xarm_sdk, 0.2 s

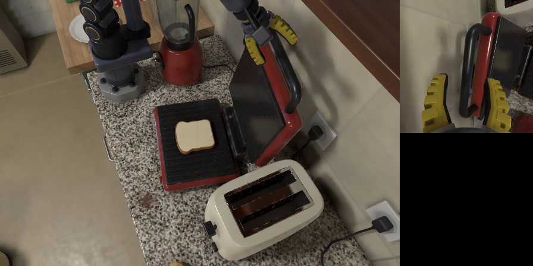R 390 296 417, 35 55 -76, -18 -75 -63, 50. Camera 715 -17 818, -44 21 -87, 40 92 2
arm.set_servo_cartesian([390.2, 295.8, 417.4, -140.0, -9.6, -21.1])
arm.set_gripper_position(486)

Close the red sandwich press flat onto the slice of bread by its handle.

arm.set_servo_cartesian([391.6, 298.6, 414.3, -139.8, -9.6, -21.0])
arm.set_gripper_position(471)
